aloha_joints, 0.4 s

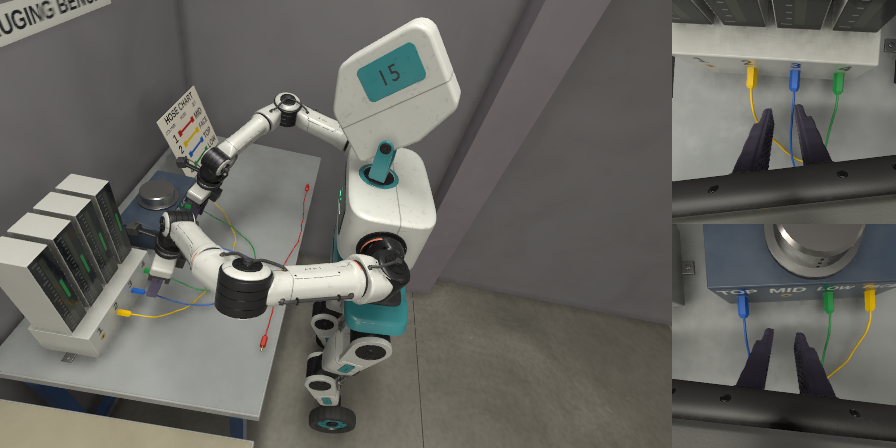R joints 100 21 -107 85 -100 75 -99, 584 -110 106, 33 -10 -94, -26 -97 1, 29. L joints 109 29 -121 88 -92 60 -112, 600 178 105, 35 5 -94, 15 -99 1, 29. Torso joints 380. Base. Camera 239 716 946, -9 -72 -69, -98 -4 18
[1.902, 0.502, -2.116, 1.533, -1.597, 1.055, -1.949, 0.22, 1.740, 0.365, -1.861, 1.487, -1.746, 1.304, -1.720, 0.22, 0.380, 0.000, 0.000, 0.000]

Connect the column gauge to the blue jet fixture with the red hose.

[2.004, 0.565, -2.151, 1.781, -1.643, 1.168, -1.525, 0.22, 1.817, 0.599, -1.884, 1.818, -1.755, 1.427, -1.379, 0.22, 0.379, 0.000, 0.000, 0.000]
